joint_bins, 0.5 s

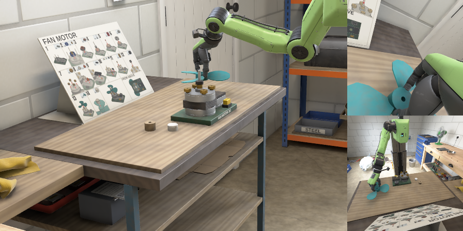R joints 20 30 90 -84 46, 553 -430 94, 0 -4 -100, 64 -77 3, 23, tips 15 21 124, 15 73 125, 6 44 64, -10 42 57. Torso joints 760. Base. Camera 78 1349 491, 30 -91 -29, -95 -30 -4

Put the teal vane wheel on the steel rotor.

125 108 200 77 91 22 128 128 128 128 128 128 128 128 128 128 128 128 128 128 128 128
